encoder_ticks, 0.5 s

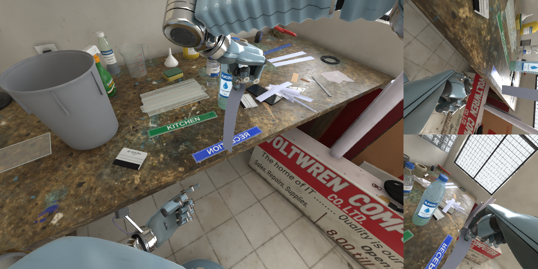R joints 116 20 -93 86 78 -102 127, 530 47 1166, 0 0 -100, 74 -67 0, 0, tips 19 82 126, 21 97 127, 7 72 71, -10 65 58, -22 63 51. L joints -45 15 -14 128 59 -22 82, 293 100 910, 54 -80 27, -62 -16 77, 0, tips 34 -119 86, 32 -167 127, 6 -63 69, -9 -58 63, -21 -58 57. Torso joints 479. Head 17 49. Camera 101 23 1434, 63 20 -75, 30 -96 0
3370,2279,986,3025,2932,892,3488,0,19,82,126,21,97,127,7,72,71,-10,65,58,-22,63,51,1541,2221,1889,3499,2714,1798,2985,0,34,-119,86,32,-167,127,6,-63,69,-9,-58,63,-21,-58,57,479,2244,2601

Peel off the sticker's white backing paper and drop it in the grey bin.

3370,2279,986,3025,2932,892,3488,0,18,96,119,21,80,121,8,71,68,-10,65,58,-22,63,51,1541,2222,1889,3499,2714,1798,2985,0,34,-119,86,32,-167,128,6,-62,69,-9,-58,63,-21,-58,57,479,2244,2602
